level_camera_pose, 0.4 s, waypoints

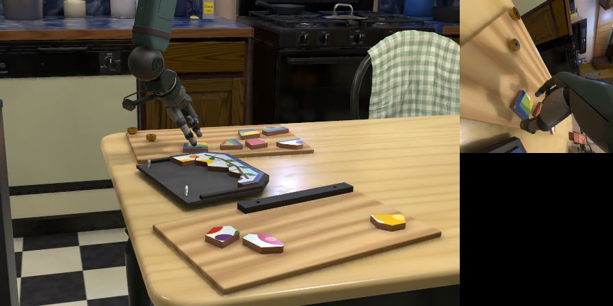R -74 406 1454, 48 87 -6, 12 0 99, 40, tips 15 9 125, 15 84 125, 7 44 74. Base. Camera 1198, 1 29 96, 100 -2 0
R482602614548587494512500599040t500500500i500500500m500500500 B500500500

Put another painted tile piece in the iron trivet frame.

R481606613549587494511500599035t501504500i501495500m500500499
